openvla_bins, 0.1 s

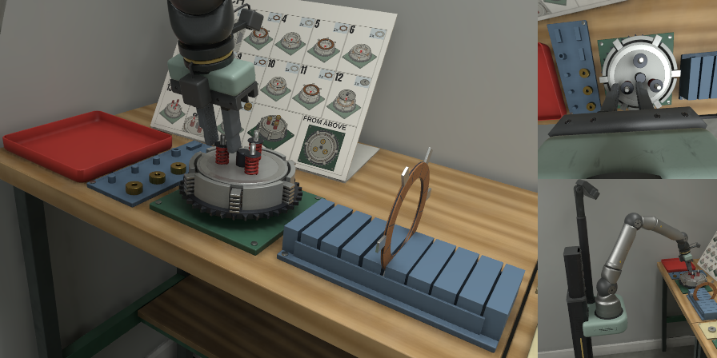R -66 -56 747, 8 78 62, 83 30 -48, 30. Camera 372, 7 -90 -43

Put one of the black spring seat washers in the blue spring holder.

128 128 128 128 128 128 0
